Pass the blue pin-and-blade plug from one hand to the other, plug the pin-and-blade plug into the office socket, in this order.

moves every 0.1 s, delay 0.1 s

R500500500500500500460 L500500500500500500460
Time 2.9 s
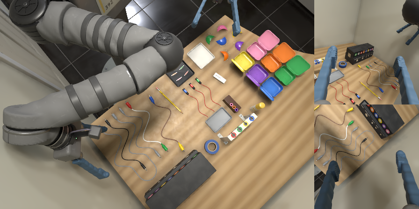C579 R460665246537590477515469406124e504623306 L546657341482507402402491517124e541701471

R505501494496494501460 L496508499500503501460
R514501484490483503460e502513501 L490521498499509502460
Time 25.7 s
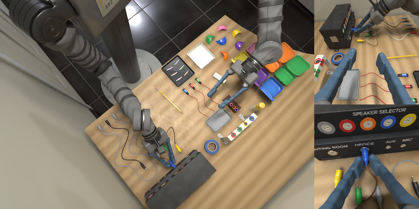C579 R513736233543564437424488436012e438723336 L555704293434542438442524578045e581636404

R499499500
R498500501
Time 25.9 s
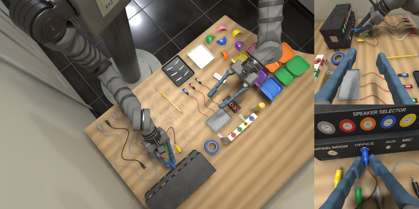C579 R513736232543564437424488436012e437723336 L555705293434542438441524578045e581636404

hold
R498500502
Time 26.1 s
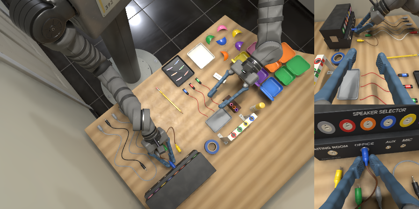C579 R513736232544564437424488436012e437723336 L555705293434542438441524578045e581636404

L500500501
hold
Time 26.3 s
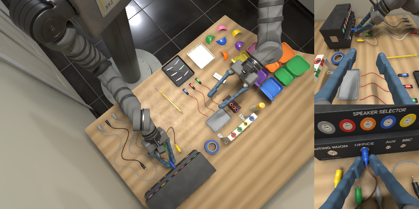C579 R513736232544564436424488436012e437723336 L555705293434542438442524578045e581636404

hold
R500500500 L500500500
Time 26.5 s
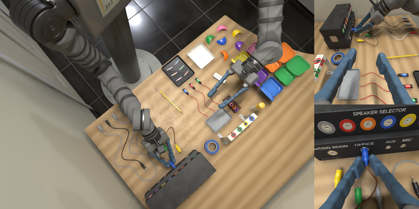C579 R513736232544564436424488436012e437723336 L555705293434542438442524578045e581636405

hold
hold
hold
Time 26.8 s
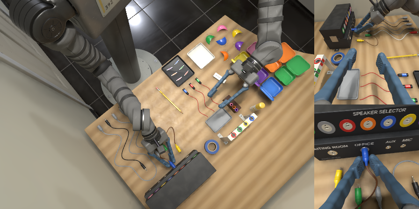C579 R513736232544564436424488436012e437723336 L555705293434542438442524578045e581636404

R499500500500500500528
hold
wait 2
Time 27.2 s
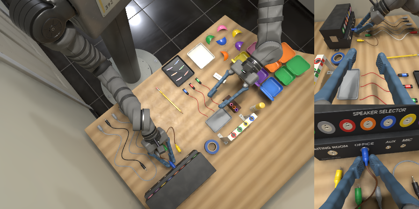C579 R513736232544564436424488436012e437723336 L555705293434542438442524578045e581636404

R500500500
hold
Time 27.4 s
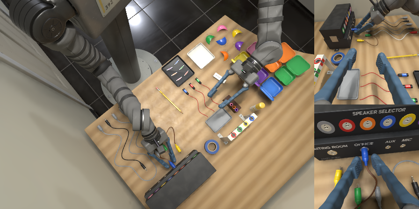C579 R513736232544564436424488436033e437723336 L555705293434542438442524578045e581636404

R499496503
R493486511
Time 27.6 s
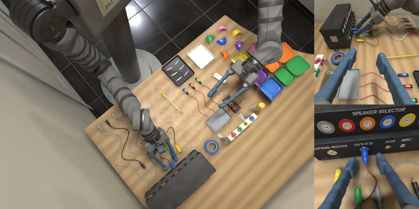C579 R513736232544564436424488436040e437723336 L555705293434542438442524578045e581636404

R487475519
R482465525
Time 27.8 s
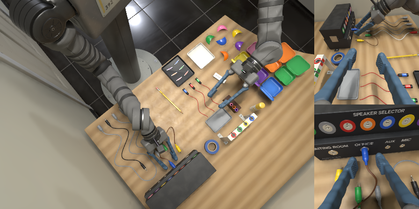C579 R512734234544564436424488436040e436723338 L555705293434542438442524578045e581636404

R482461527
R484462524
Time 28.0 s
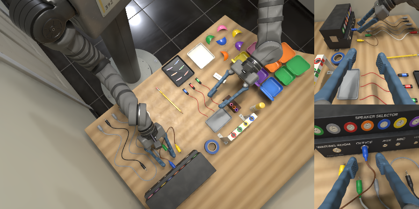C579 R510729237544563436424488436040e435723339 L555705293434542438442524578045e581636404

R487470519
R493483511
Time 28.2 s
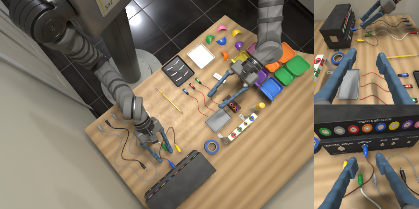C579 R507722242544563436424488436040e434724340 L555705293434542438442524578045e581636404

R497493505
hold
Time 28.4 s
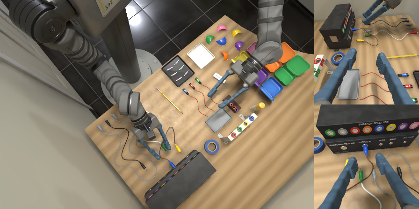C579 R505718244544563436424488436040e433724341 L555705293434542438442524578045e581636404

hold
hold
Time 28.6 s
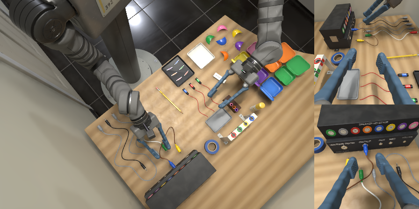C579 R505718245544564436424488436040e433724341 L555705293434542438442524578045e581636404

hold
hold
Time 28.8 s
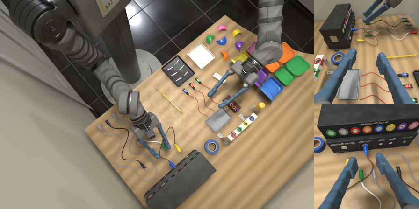C579 R505718245544564436424488436040e434724340 L555705293434542438442524578045e581636404

hold
hold
